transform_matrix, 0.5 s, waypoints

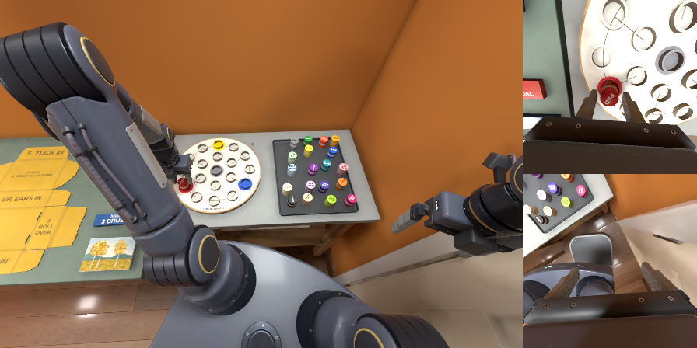R 262 -228 314, 0 0 -100, 0 -100 0, 110. L 289 431 64, 0 0 -100, 39 -92 0, 44. Base. Head 22 58. Camera 36 27 729, 49 20 -85, 38 -93 0
right matrix: 1.000 0.000 -0.002 0.262 0.000 -1.000 0.000 -0.228 -0.002 0.000 -1.000 0.314; gripper: 0.110
left matrix: 0.921 0.389 -0.001 0.289 0.389 -0.921 -0.004 0.431 -0.002 0.004 -1.000 0.064; gripper: 0.044
base: 0.000 0.000 0.000
head: 0.386 1.014

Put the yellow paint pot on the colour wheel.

right matrix: 1.000 0.000 -0.001 0.261 0.000 -1.000 0.001 -0.228 -0.001 -0.001 -1.000 0.314
left matrix: 0.925 0.381 0.001 0.351 0.381 -0.925 -0.005 0.358 -0.001 0.005 -1.000 0.090
head: 0.385 1.014
